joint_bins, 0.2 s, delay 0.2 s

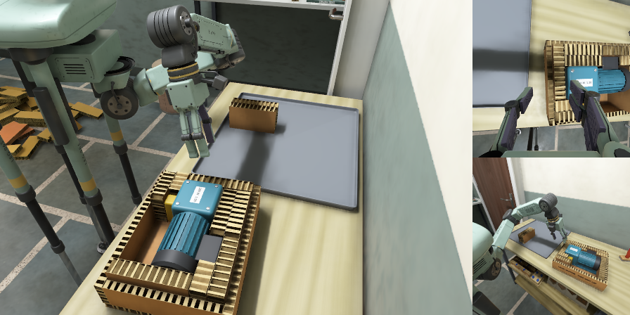R joints -16 108 54 113 75 104 -93, 532 -306 1071, 23 -23 -95, -21 -96 18, 65. Torso joints 597. Base. Camera 630 -869 1490, -4 77 -63, 100 4 0

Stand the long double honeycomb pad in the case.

102 127 123 135 124 131 145 157 129 128 128 128
